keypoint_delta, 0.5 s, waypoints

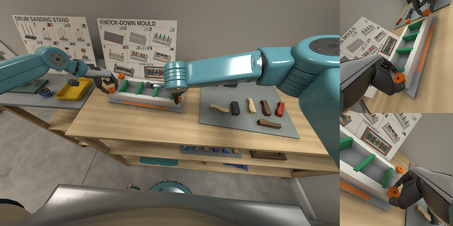R 36 394 355, -1 100 0, 33 1 94, 16, tips 11 25 124, 16 68 125, 7 44 68. L -291 395 415, 0 100 -1, -70 0 -71, 15, tips 16 -26 124, 19 -69 125, 6 -44 69. Base. Camera 1291, 0 82 57, 100 0 0

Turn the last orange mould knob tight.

R500500500498500518506500480t510517496i500486497m500500495 L501499499505500520495500482t499478493i500524492m500500495
